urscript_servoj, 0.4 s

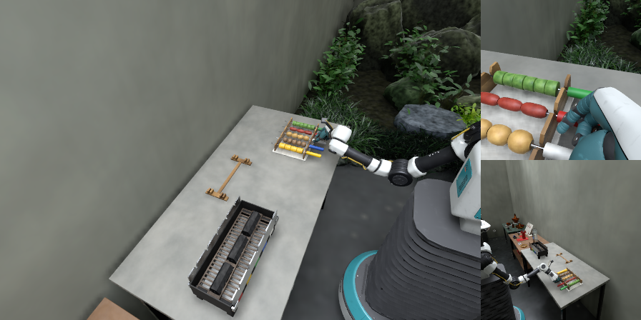R joints 32 5 79 -34 -74 103, 627 -371 54, 61 -1 -79, -1 -100 0, 20, tips 15 23 124, 15 73 126, 6 43 74, -10 40 66, -21 39 60. Torso joints 293. Base. Camera 448 827 1030, 35 -63 -69, -90 -43 -6
servoj([0.5605, 0.0809, 1.3869, -0.6018, -1.2868, 1.7893])
rq_move(201)
set_thumb([0.015, 0.023, 0.124])
set_index([0.015, 0.073, 0.126])
set_middle([0.006, 0.043, 0.074])
set_ring([-0.010, 0.040, 0.066])
set_little([-0.021, 0.039, 0.060])
set_torso([0.293])
set_base([0.000, 0.000, 0.0000])

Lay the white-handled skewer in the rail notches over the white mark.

servoj([0.5426, 0.0815, 1.3636, -0.6121, -1.2494, 1.8173])
rq_move(202)
set_index([0.015, 0.073, 0.125])
set_base([0.000, 0.000, -0.0002])
